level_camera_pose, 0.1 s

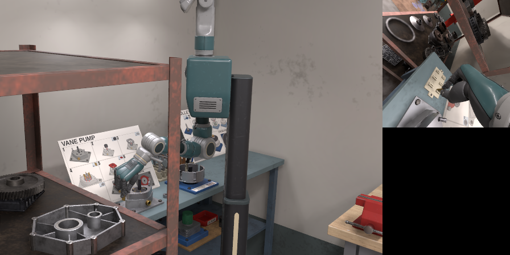R -242 614 1489, -27 95 15, -63 -6 -77, 0, tips 15 37 125, 17 50 125, 7 44 64, -10 41 57, -21 40 52. Base. Camera 706, 1 23 97, 100 -3 0
R440653622473595515437494423000t500500500i500500500m500500500r500500500l500500500 B500500500

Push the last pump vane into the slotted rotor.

R446645630478597509449496414000t502512496i501494497m500500499r500501498
